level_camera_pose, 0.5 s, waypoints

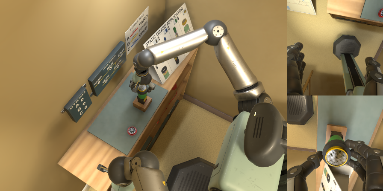R -7 1039 616, 1 100 1, -95 0 32, 53, tips 0 -33 145, 23 29 146, 0 38 147, -23 30 146. L -59 888 127, 0 100 0, 44 0 90, 126, tips 0 76 145, 23 -74 147, 0 -74 147, -23 -74 147. Base. Camera 1234, 0 88 48, 100 0 0
R498760404501600501405500532053t500500500i500500500m500500500r500500500 L485722282500600500544500590126t500500500i500500500m500500500r500500500 B500500500

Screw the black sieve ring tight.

R498760404501600501404500530040t500499500i500501500m500501500r500501500
